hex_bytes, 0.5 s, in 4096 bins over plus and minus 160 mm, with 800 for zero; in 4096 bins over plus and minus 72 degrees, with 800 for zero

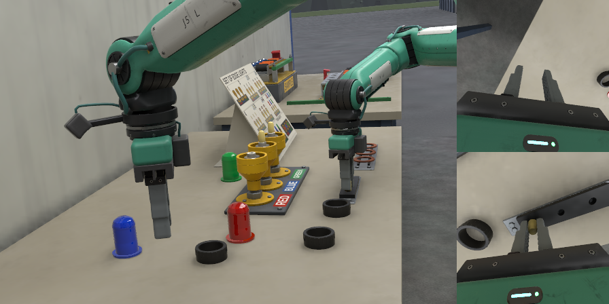R 245 409 1315, 0 100 0, 47 0 88, 14. L -109 261 729, 0 100 -1, -9 1 100, 34. Base. Camera 442, -2 23 97, 100 8 0

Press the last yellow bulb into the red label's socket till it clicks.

8237ED6C27FE7FD800ECC800800800800800800B05800800800
